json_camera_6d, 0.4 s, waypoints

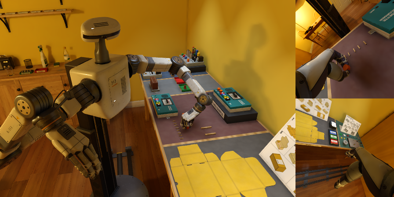R -194 191 646, 5 88 48, 90 17 -41, 96, tips 15 -12 123, 21 106 124, 4 106 125, -13 107 122, -28 104 102. L 259 183 1429, 5 87 48, 99 -11 10, 14, tips 16 -31 124, 24 -60 125, 5 -59 126, -9 -40 60, -21 -40 54. Base. Camera 891, -5 -88 -48
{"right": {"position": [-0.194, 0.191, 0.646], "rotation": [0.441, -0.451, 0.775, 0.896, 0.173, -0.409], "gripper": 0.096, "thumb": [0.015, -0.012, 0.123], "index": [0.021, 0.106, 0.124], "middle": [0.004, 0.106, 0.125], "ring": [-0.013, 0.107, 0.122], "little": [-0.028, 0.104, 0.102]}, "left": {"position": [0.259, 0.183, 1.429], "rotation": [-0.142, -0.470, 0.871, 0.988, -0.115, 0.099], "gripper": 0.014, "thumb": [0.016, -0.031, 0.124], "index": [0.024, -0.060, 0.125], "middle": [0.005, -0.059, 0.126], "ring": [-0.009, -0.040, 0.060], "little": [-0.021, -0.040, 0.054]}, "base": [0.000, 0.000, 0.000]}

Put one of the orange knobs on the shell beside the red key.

{"right": {"position": [-0.194, 0.191, 0.646], "rotation": [0.441, -0.451, 0.775, 0.896, 0.173, -0.409], "gripper": 0.096, "thumb": [0.015, -0.012, 0.123], "index": [0.021, 0.106, 0.124], "middle": [0.004, 0.106, 0.125], "ring": [-0.013, 0.107, 0.122], "little": [-0.028, 0.104, 0.102]}, "left": {"position": [0.238, 0.141, 1.451], "rotation": [-0.142, -0.471, 0.871, 0.988, -0.114, 0.099], "gripper": 0.000, "thumb": [0.016, -0.044, 0.120], "index": [0.022, -0.054, 0.123], "middle": [0.006, -0.052, 0.122], "ring": [-0.010, -0.040, 0.058], "little": [-0.021, -0.040, 0.053]}, "base": [0.000, 0.000, 0.000]}
